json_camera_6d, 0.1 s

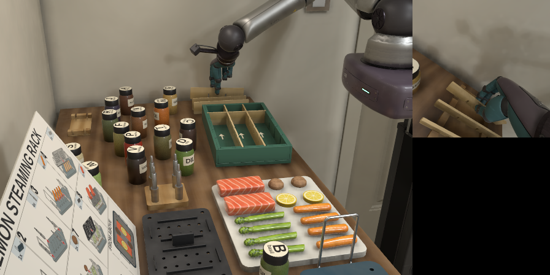R 35 -159 1486, -2 87 49, -17 -49 86, 0, tips 15 38 124, 24 53 125, 6 53 125, -10 40 61, -21 40 54. Base. Camera 1408, 1 -90 -43
{"arm": {"position": [0.035, -0.159, 1.486], "rotation": [-0.986, 0.068, -0.155, -0.169, -0.486, 0.858], "gripper": 0.000, "thumb": [0.015, 0.038, 0.124], "index": [0.024, 0.053, 0.125], "middle": [0.006, 0.053, 0.125], "ring": [-0.010, 0.040, 0.061], "little": [-0.021, 0.040, 0.054]}, "base": [0.000, 0.000, 0.000]}

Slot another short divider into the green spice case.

{"arm": {"position": [0.045, -0.185, 1.434], "rotation": [-0.987, 0.066, -0.147, -0.161, -0.485, 0.859], "gripper": 0.000, "thumb": [0.017, 0.051, 0.119], "index": [0.023, 0.047, 0.123], "middle": [0.006, 0.047, 0.122], "ring": [-0.010, 0.041, 0.058], "little": [-0.021, 0.040, 0.053]}, "base": [0.000, 0.000, 0.000]}
